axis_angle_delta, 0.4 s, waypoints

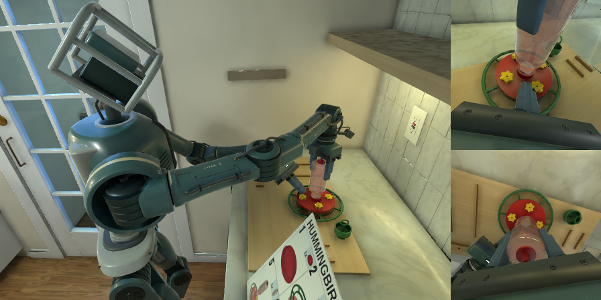R 632 -95 164, 0 -1 -100, 12 -99 1, 57. L 602 -55 59, 42 -70 -58, -86 -51 0, 0. Base. Camera 135 -697 687, 23 83 -50, 95 -30 -6

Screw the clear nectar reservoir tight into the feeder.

right position: 0.0 0.0 0.0; rotation: 0.00 0.00 -1.00 50.5; gripper: 5.1
left position: -0.1 0.0 -0.5; rotation: 0.41 0.52 0.75 1.1
base: 0.0 0.0 0.0
